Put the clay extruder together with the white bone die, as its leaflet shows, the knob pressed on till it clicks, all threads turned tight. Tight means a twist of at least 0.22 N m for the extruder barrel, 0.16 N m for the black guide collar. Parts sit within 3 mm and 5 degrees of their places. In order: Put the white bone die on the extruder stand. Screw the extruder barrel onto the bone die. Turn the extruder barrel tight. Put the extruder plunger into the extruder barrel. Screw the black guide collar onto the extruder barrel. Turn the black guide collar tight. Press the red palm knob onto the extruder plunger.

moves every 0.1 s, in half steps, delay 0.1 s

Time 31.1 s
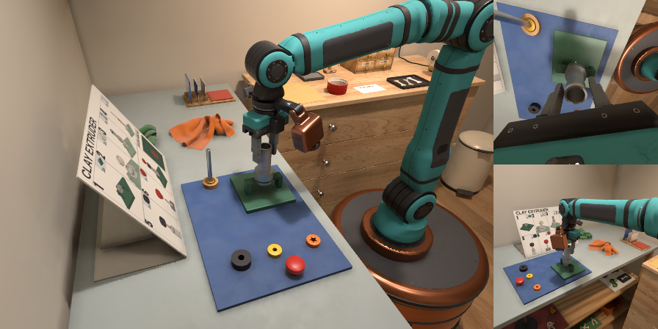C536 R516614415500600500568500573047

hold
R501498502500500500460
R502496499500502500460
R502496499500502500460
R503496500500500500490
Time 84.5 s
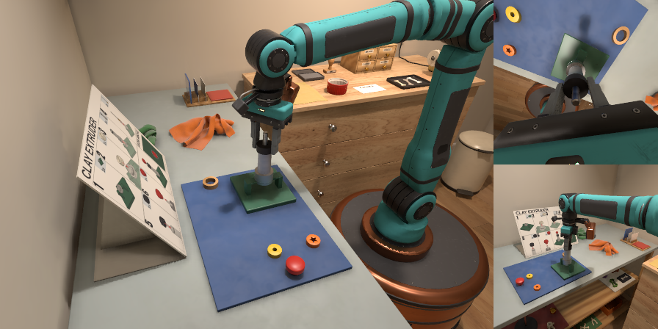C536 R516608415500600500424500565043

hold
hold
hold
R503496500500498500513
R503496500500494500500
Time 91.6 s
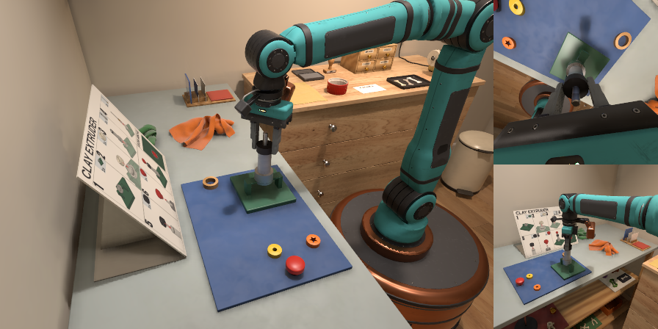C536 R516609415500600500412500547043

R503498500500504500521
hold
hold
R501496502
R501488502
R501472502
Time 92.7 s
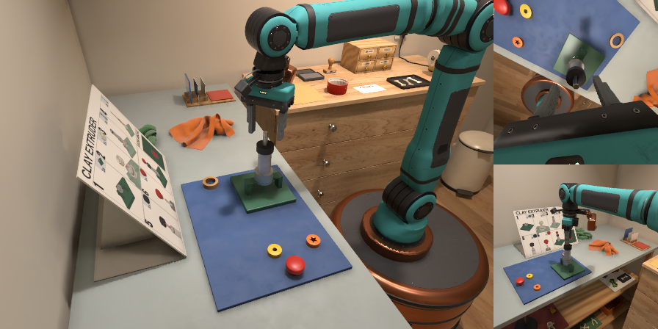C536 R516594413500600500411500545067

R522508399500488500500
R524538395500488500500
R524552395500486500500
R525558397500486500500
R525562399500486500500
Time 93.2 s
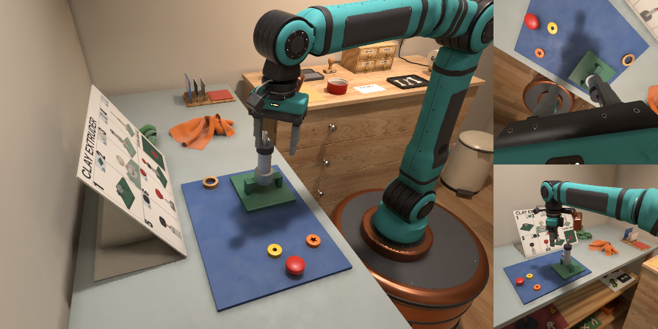C536 R521600389500600501406500535067

R523564400497486500500
R522566402497486500500
R522566402497486500500
R522566402498488501500
R521568407500490500500
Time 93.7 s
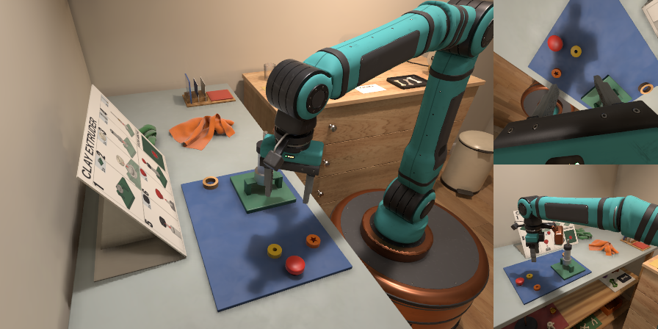C536 R526614368500600501403500526067

R521566417500490500500
R515560436
R511548462497496500500
R505534484
R504520495
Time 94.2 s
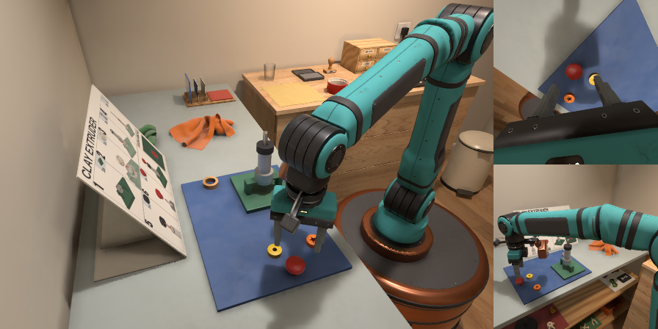C536 R529628353500600501402500521067

R503510500
R501504502
hold
hold
hold
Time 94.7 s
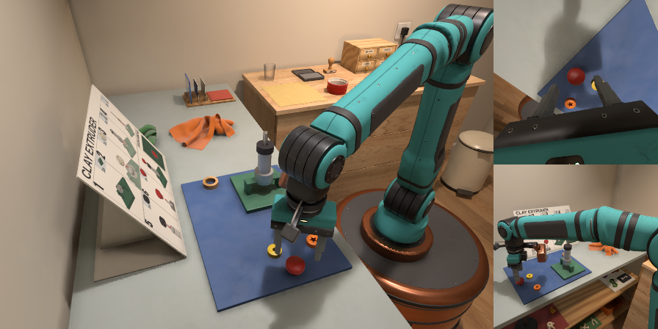C536 R529630352500600500402500520067

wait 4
R501498504
hold
hold
R501496502
hold
R501504502
R501518504
R501536504
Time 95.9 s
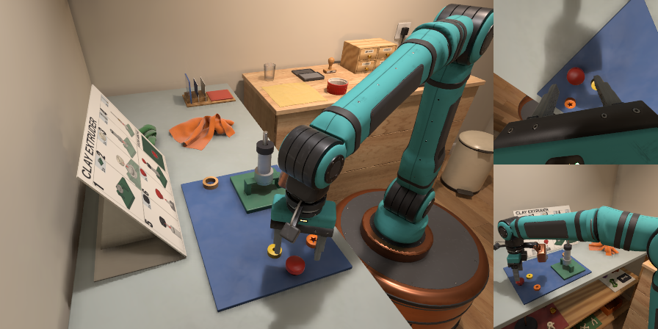C536 R529631352500600500402500520067

R501550504
R502552503
R501542502
R501524502
hold
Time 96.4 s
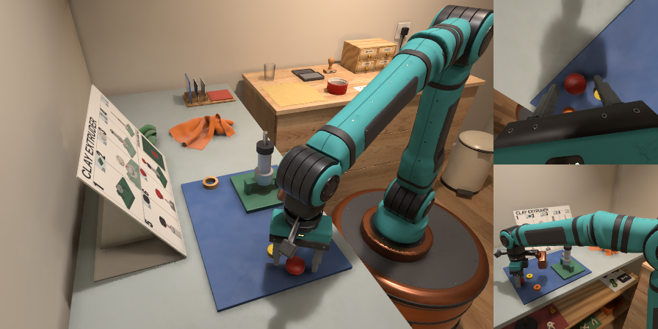C536 R529641353500600500402500520067

hold
hold
R501498502500500500460
R501498502500500500460
R501498502500500500460
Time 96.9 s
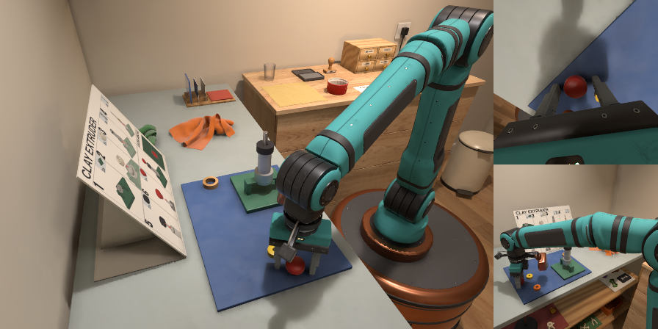C536 R529642352500600500402500520039

R501496502500500500461
hold
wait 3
R499478508
R498458517
R494432539
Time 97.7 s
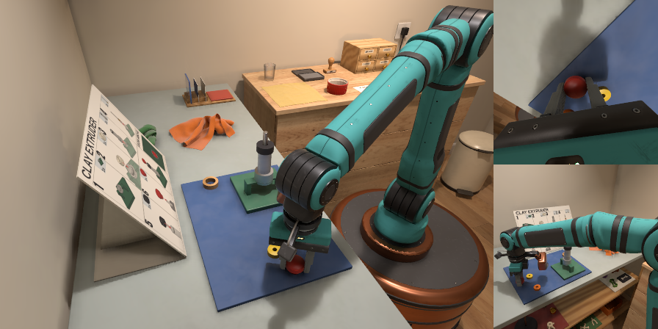C536 R529638354500600500402500520038

R490418560
R485408581
R482406590
R480408594
R482410596
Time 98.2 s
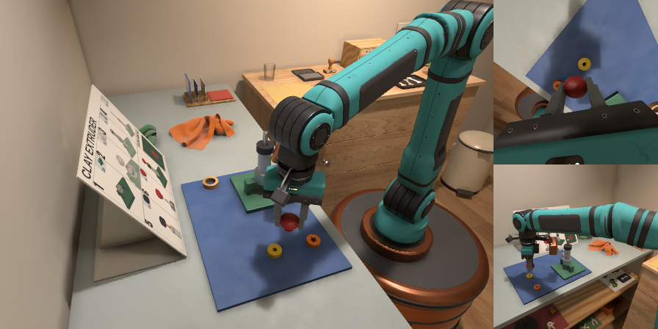C536 R525620370500600500402500520038

R482412596
R481414599
R480414600
R480414600
R480416600
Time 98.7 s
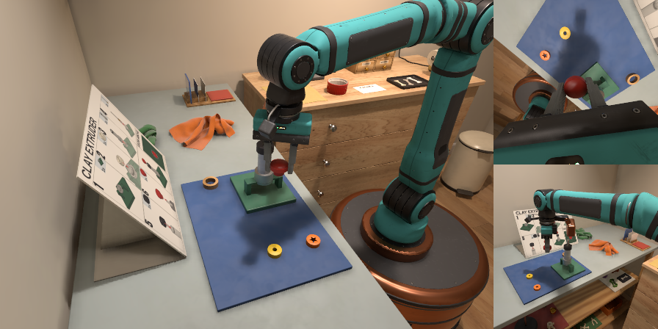C536 R521600392500600500402500520038

R481418599
R483422598
R482434590
R487462570
R491490544
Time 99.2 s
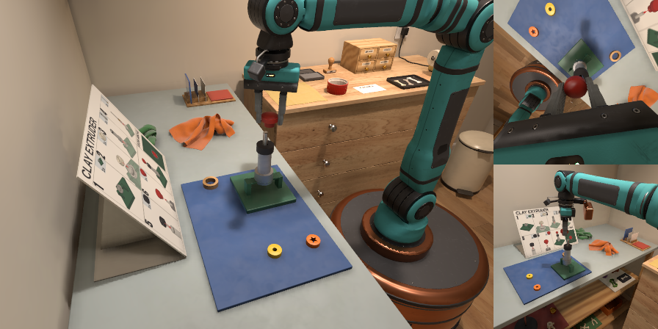C536 R516585414500600500402500520038

R496508521
R499510508
hold
R503502500
hold
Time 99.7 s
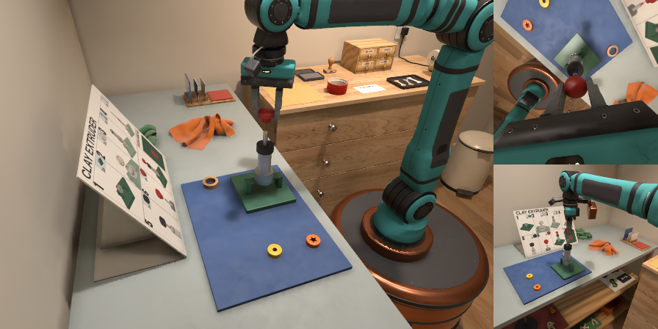C536 R515586415500600500402500520038

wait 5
R502498499
hold
hold
R503498500
hold
hold
R503510500
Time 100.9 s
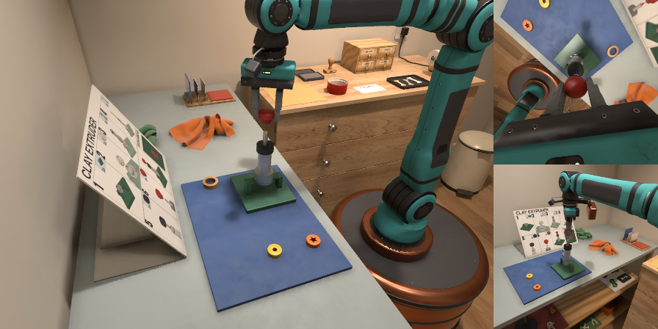C536 R516587415500600500402500520038

R502524503
R502534503
R501534502
R503526500
R503518500
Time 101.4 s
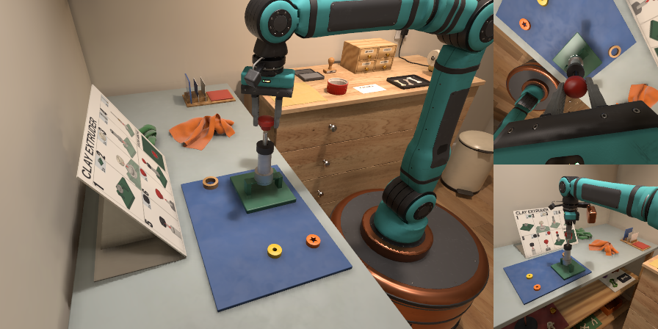C536 R516593415500600500402500520038

R503508500
hold
hold
R501498502
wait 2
R503506500
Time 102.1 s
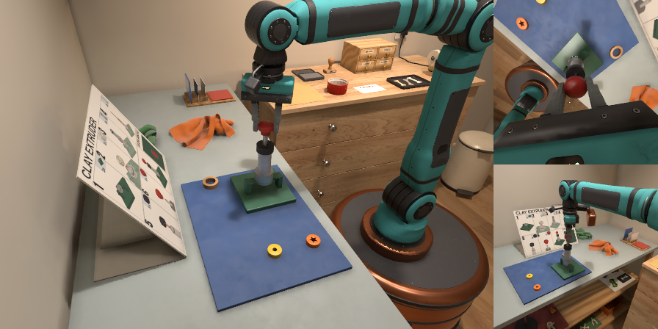C536 R516595415500600500402500520038

R503514500
R503518500
R503520500
hold
R500520500
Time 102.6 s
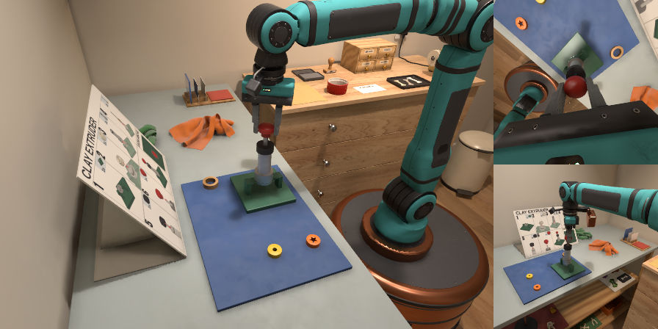C536 R516596415500600500402499520038

hold
hold
hold
R501508502
R501500502500500500532
R503498500
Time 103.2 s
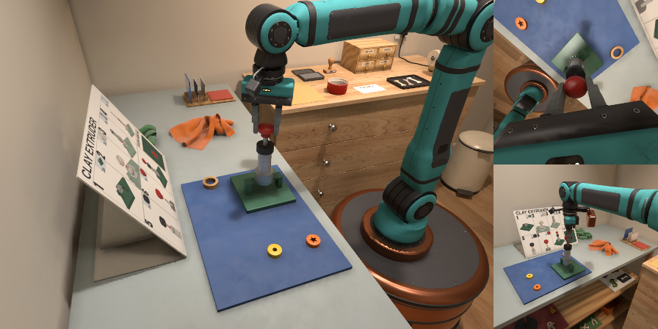C536 R516596415500600500402500520041

hold
hold
R501492502
R500480500
R501460502
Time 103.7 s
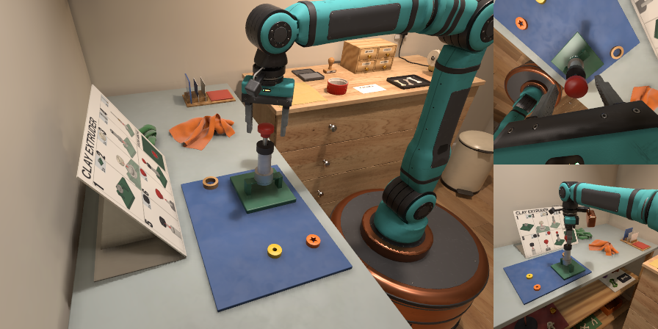C536 R516596415500600500402500520070

R503432500
R503408500
R503402500
R503410500
R501432502
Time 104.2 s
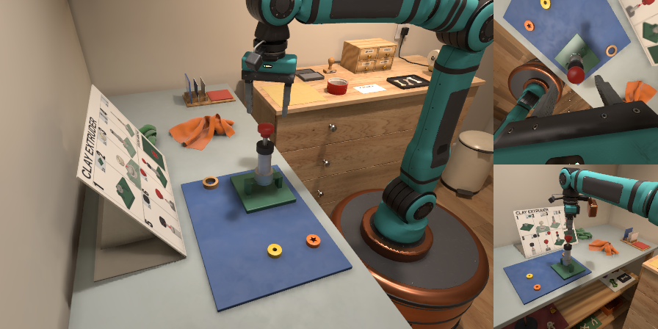C536 R516577415500600500402500520070

R500452500
R500474500
hold
hold
hold
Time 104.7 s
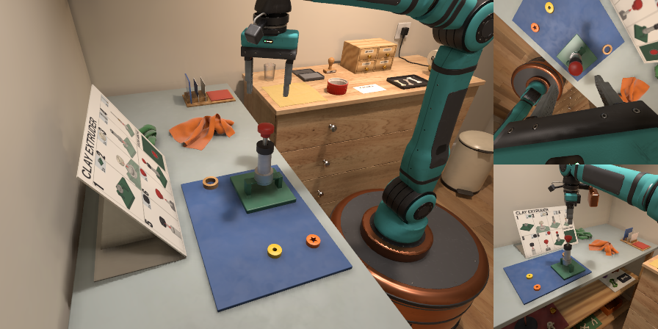C536 R516571415500600500402500520070

hold
hold
hold
hold
hold
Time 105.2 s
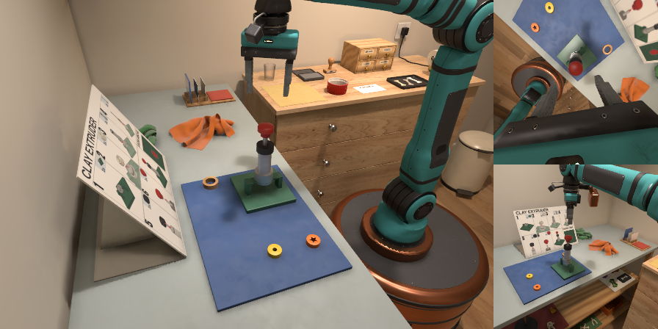C536 R516571415500600500402500520070

hold
hold
hold
hold
hold
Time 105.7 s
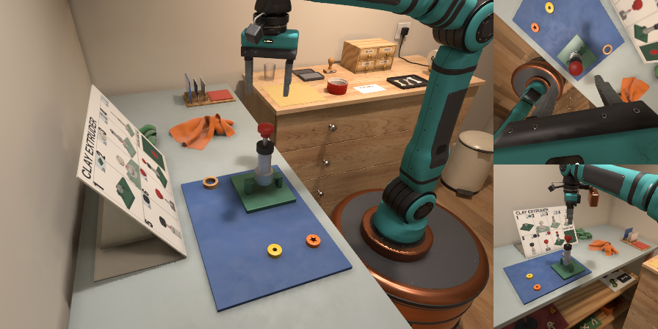C536 R516571415500600500402500520070

done
